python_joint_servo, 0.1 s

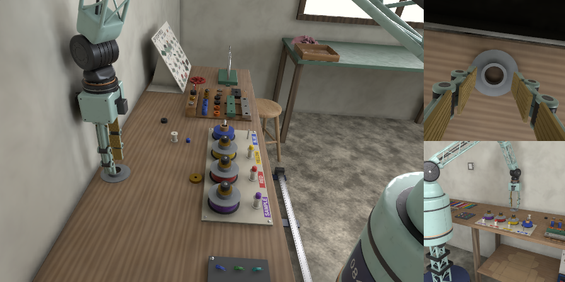R joints 29 55 99 -1 27 -28, 733 -393 55, -1 0 -100, 0 -100 0, 61. Torso joints 228. Base. Camera 435 312 610, 0 -84 -55, -100 -4 6
arm.servo_j([0.508, 0.955, 1.723, -0.011, 0.468, -0.494])
arm.gripper.move(0.061)
torso.move(0.228)
base.move(0.000, 0.000, 0.000)

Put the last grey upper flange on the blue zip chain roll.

arm.servo_j([0.511, 0.954, 1.728, -0.001, 0.459, -0.508])
